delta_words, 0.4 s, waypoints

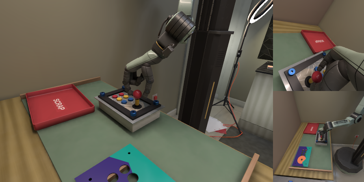R 9 241 521, 0 100 -1, -93 0 37, 24, tips 20 27 149, 20 87 150, 8 52 90, -13 49 79. Base. Camera 1166, 1 41 91, 100 -3 0

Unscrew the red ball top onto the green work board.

R up 1 tipaway 1 cw 23 close 1t500500500i500500500m500500500r500500500 B500500500
